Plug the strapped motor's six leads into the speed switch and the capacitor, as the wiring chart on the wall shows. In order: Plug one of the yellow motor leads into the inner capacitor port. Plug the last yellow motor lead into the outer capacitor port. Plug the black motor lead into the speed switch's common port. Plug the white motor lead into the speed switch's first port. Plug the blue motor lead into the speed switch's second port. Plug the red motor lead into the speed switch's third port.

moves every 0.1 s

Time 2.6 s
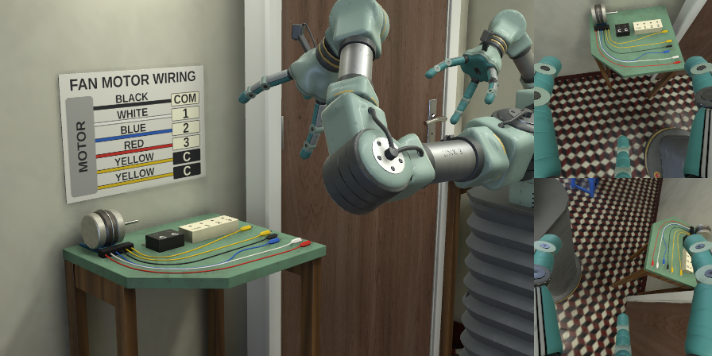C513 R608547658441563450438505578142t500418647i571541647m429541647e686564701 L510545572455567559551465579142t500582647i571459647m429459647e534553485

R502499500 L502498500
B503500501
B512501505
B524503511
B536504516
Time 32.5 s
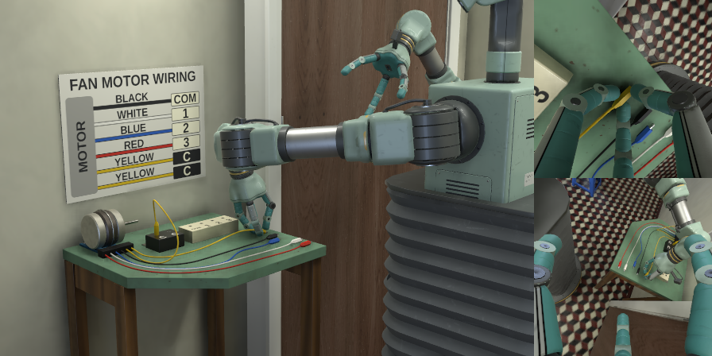C513 R564547683449563442427505569142t500418647i571541647m429541647e634564736 L496632685526595516581469550015t500519646i512494647m488494647e491566606

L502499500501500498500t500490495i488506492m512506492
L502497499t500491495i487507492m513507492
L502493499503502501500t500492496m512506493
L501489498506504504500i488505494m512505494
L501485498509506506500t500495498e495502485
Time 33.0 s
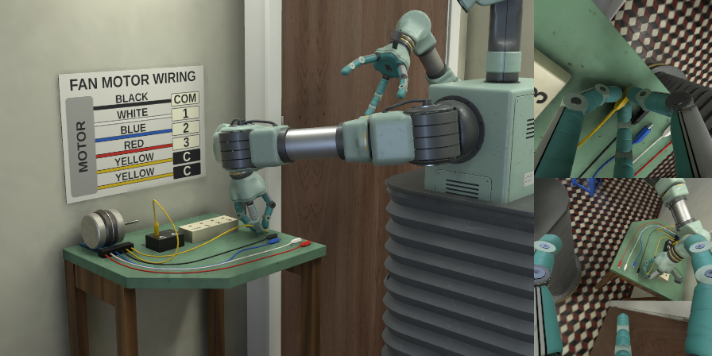C513 R564548683449563442427505569142t500418647i571541647m429541647e634564736 L496631686527595519582468547008t500514644i510496645m489496645e490566605

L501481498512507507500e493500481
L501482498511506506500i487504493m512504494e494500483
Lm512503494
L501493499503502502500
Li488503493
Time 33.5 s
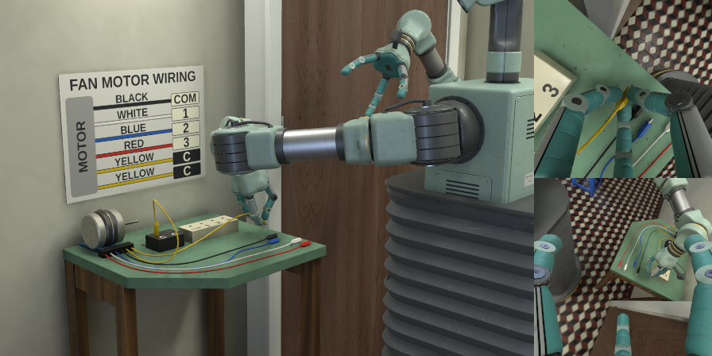C513 R564547683449563442427505569142t500418647i571541647m429541647e634564736 L496625686522593529587468537007t500513644i510496645m490496645e488565598

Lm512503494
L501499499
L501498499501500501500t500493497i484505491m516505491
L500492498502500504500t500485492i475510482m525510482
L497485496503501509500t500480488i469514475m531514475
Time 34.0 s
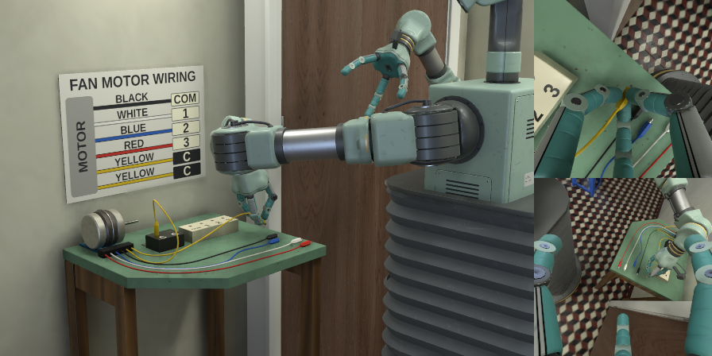C513 R564548683449563442427505569142t500418647i571541647m429541647e634564736 L496625686520593529588469537006t500512644i509496645m490495645e487565598

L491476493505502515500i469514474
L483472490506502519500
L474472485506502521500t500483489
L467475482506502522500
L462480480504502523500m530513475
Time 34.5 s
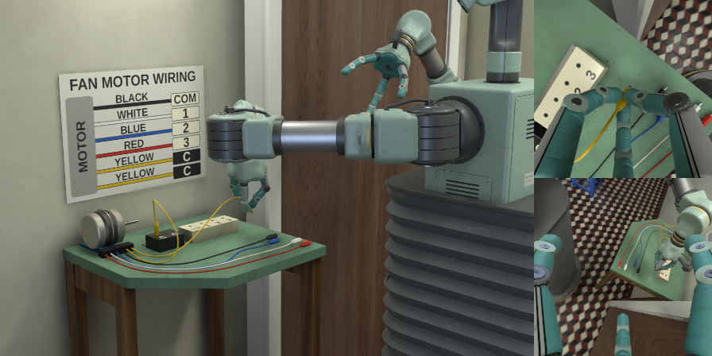C513 R564547683449563442427505568142t500418647i571541647m429541647e634564736 L488615682497593536594490533005t500511643i509496644m491495644e485558590

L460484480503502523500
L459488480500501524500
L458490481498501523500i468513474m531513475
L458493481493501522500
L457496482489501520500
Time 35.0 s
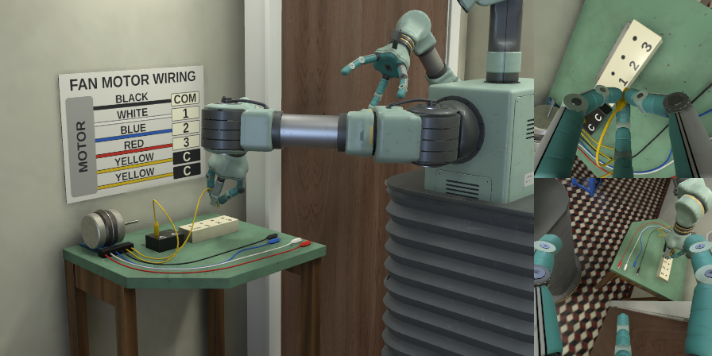C513 R564547683449563442427505569142t500418647i571541647m429541647e634564736 L469610674468587537593521530005t500510643i509496644m491495644e483552582

L456499482484501516500
L456502484481501511500
L458505486478502506500
L462508489477503502500
L469511492478503499500
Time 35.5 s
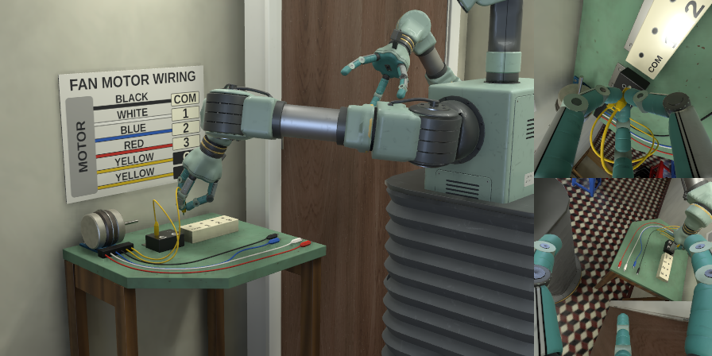C513 R564548683449563442427505569142t500418647i571541647m429541647e634564736 L451612667455588515589542519004t500510643i509496644m491495644e485547589

L477512495481503497500t500484490i468513473m531513474
L485511498485503497500
L492508499490502498500
L497504499494501499500
hold
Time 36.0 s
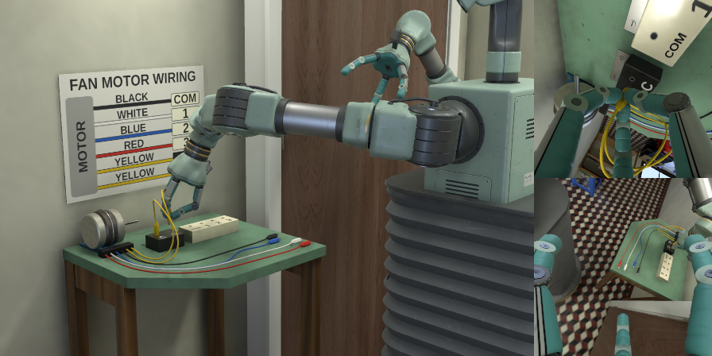C513 R564548683449563442427505569142t500418647i571541647m429541647e634564736 L444617666459591497591541507005t500510643i509495644m491495644e488547601

hold
L501499499t500485491i467513472m532513474
hold
hold
L499502500503500500500
L498505500504500501500
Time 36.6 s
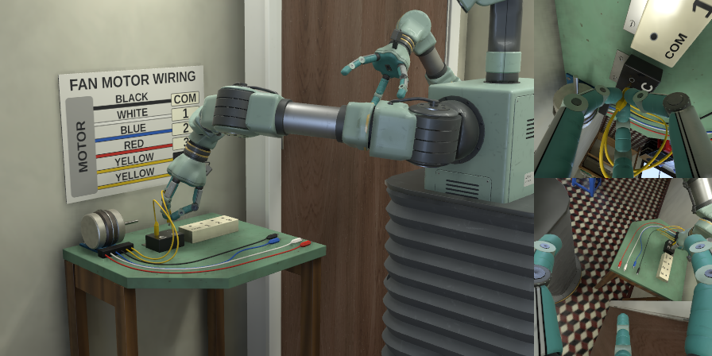C513 R564548683449563442427505569142t500418647i571541647m429541647e634564736 L443617666459591498591541507005t500511643i509495644m491495644e488548601

L498508499504500501500
L499507499
L500506499
L501505499
L501505499t500486492i466513471m533513473
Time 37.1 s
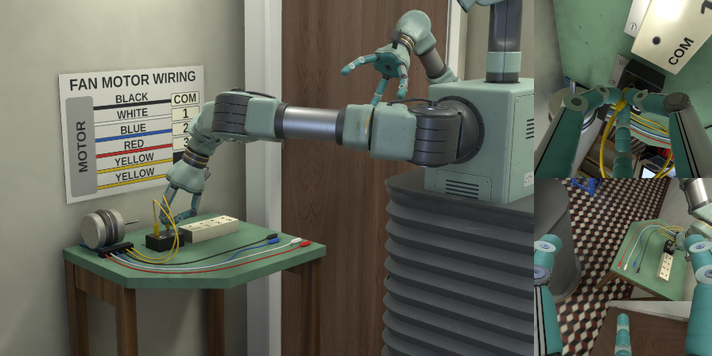C513 R564548683449563442427505569142t500418647i571541647m429541647e634564736 L443621666458591500590542508005t500511643i509495644m491495644e487550600

L502506499
L501507499
L501510498
L500513498i466512471m532513474
L500516498i467512472
